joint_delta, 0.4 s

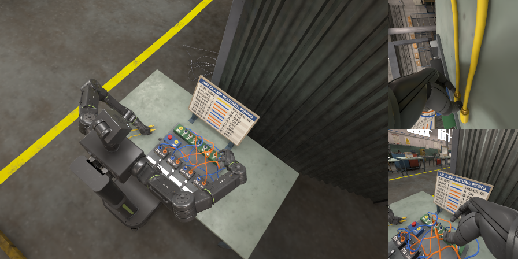R joints 17 132 -34 98 0 65 142, 372 -421 436, -15 55 -82, 97 26 0, 14, tips 13 21 105, 13 58 105, 6 36 62, -8 33 56, -18 33 50. L joints 66 51 -126 105 41 16 -58, 377 94 0, 65 -47 -60, 58 81 -1, 9, tips 13 -23 104, 13 -55 106, 5 -35 56, -8 -34 50, -18 -33 46. Torso joints 846. Base. Camera -108 -485 1652, 38 19 -90, 62 -78 10

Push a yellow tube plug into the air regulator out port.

R500500500500500500500501t499499499i500499500m500500500r500500500l500500500 L503502500504500498501501t500500500i499500500m500499505r500500504l500500504 B500500500
